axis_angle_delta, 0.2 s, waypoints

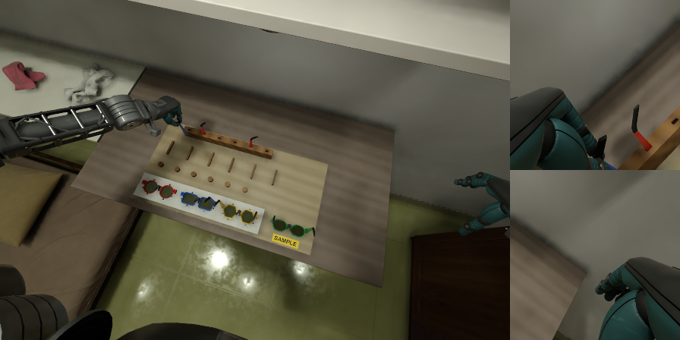R 449 -409 341, 0 0 -100, 100 0 0, 96, tips 15 -12 123, 21 106 124, 4 106 125, -13 107 122. L 552 411 173, 9 1 -100, -97 21 -9, 0, tips 15 -37 125, 17 -52 126, 7 -44 65, -10 -41 58. Base. Head 17 69. Camera 213 17 821, 35 11 -93, 30 -96 0

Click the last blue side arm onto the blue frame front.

right position: 0.0 0.0 0.0; thumb: 0.0 0.0 0.0
left position: -3.9 -1.3 0.3; rotation: -0.01 0.04 -1.00 13.3; gripper: 0.0; thumb: 0.1 -0.9 -0.3; index: 0.1 0.3 -0.2; middle: 0.0 0.0 0.0; ring: 0.0 0.0 0.0
base: 0.0 0.0 0.0
